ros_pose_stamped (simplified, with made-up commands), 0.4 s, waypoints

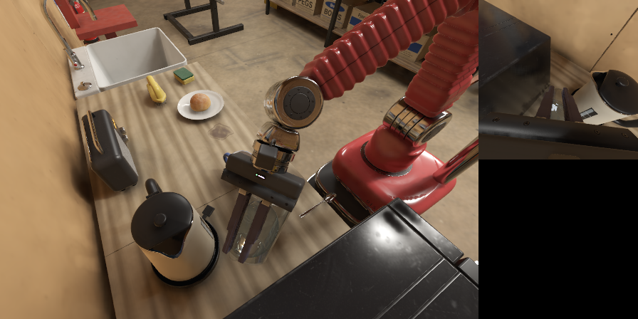R 682 67 198, 60 35 -72, 50 -87 0, 22. Camera 723 177 618, -28 -54 -79, -86 50 -4
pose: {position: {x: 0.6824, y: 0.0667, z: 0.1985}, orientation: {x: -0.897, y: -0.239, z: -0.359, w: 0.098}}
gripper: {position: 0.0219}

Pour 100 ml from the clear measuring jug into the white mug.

pose: {position: {x: 0.6677, y: 0.0080, z: 0.2231}, orientation: {x: -0.923, y: -0.128, z: -0.361, w: 0.049}}
gripper: {position: 0.0014}
